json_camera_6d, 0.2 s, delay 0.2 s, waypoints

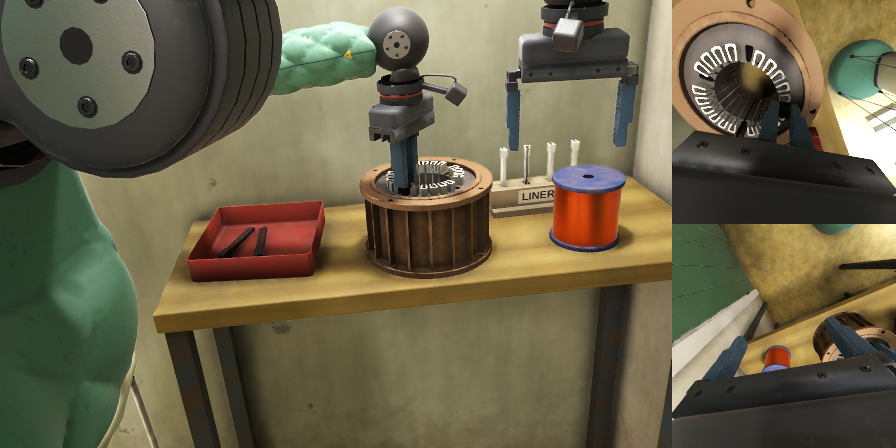R 277 -104 729, 10 90 42, -98 2 19, 110. L 109 -74 949, 10 90 42, -62 39 -68, 15. Base. Camera 492, -10 -90 -42
{"right": {"position": [0.277, -0.104, 0.729], "rotation": [-0.167, 0.428, -0.888, -0.981, 0.017, 0.193], "gripper": 0.110}, "left": {"position": [0.109, -0.074, 0.949], "rotation": [0.775, 0.195, -0.601, -0.623, 0.388, -0.679], "gripper": 0.015}, "base": [0.000, 0.000, 0.000]}

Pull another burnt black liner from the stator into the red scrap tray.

{"right": {"position": [0.277, -0.105, 0.731], "rotation": [-0.167, 0.429, -0.888, -0.981, 0.018, 0.194], "gripper": 0.110}, "left": {"position": [0.105, -0.110, 0.932], "rotation": [0.768, 0.201, -0.608, -0.633, 0.383, -0.673], "gripper": 0.011}, "base": [0.000, 0.000, -0.001]}
